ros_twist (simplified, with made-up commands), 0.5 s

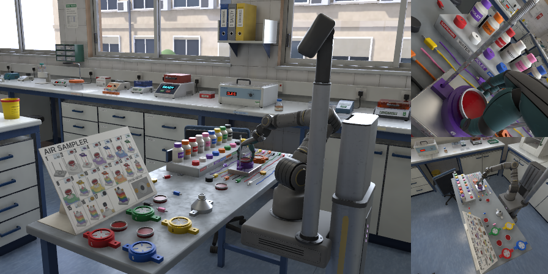R 381 -297 66, 0 1 -100, 100 -1 0, 50, tips 14 13 104, 18 77 107, 3 74 105. Base. Camera -358 1344 606, 49 -84 -24, -86 -51 1

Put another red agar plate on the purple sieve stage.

twist: {linear: {x: 0.000, y: -0.001, z: -0.002}, angular: {x: 0.00, y: 0.00, z: 0.00}}
gripper: {position: 0.053}
thumb: {thumb_x: 0.000, thumb_y: -0.016, thumb_z: 0.002}
index: {index_x: 0.000, index_y: 0.002, index_z: 0.000}
middle: {middle_x: -0.001, middle_y: 0.020, middle_z: 0.002}
cmd_vel: {linear: {x: 0.000, y: 0.000}, angular: {z: 0.000}}
